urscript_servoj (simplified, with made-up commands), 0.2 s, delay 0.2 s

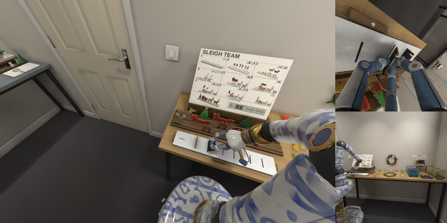R joints 23 6 1 134 41 62 -137, 352 40 51, 3 62 -78, 4 78 62, 1, tips 0 -10 146, 6 5 146, -6 5 146. Torso joints 402. Base. Head 16 48. Camera 16 173 605, 65 19 -74, 28 -96 0
servoj([0.3953, 0.1083, 0.0107, 2.3381, 0.7231, 1.0846, -2.3849])
rq_move(254)
set_thumb([0.000, -0.010, 0.146])
set_index([0.006, 0.005, 0.146])
set_middle([-0.006, 0.005, 0.146])
set_torso([0.402])
set_base([0.000, 0.000, 0.0000])
set_head([0.2879, 0.8320])

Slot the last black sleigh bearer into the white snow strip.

servoj([0.3840, 0.1175, 0.0165, 2.3401, 0.7080, 1.0588, -2.3706])
rq_move(255)
set_thumb([0.000, -0.001, 0.142])
set_index([-0.003, -0.002, 0.140])
set_middle([0.003, -0.002, 0.139])
set_base([0.000, 0.000, -0.0001])
